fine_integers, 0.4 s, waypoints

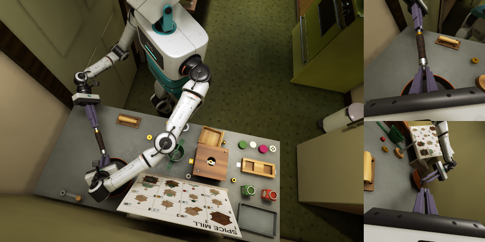R 540 60 957, 23 95 -23, 60 5 80, 5. L 579 223 914, -15 -65 -74, -97 23 0, 11. Base. Camera 408 559 1866, -25 -28 -93, -82 57 5
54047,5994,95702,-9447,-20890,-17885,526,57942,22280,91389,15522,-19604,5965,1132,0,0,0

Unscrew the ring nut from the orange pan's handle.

54006,5960,95712,-6394,-23427,-19285,0,57877,22288,91576,15480,-19561,5988,22,-6,4,0
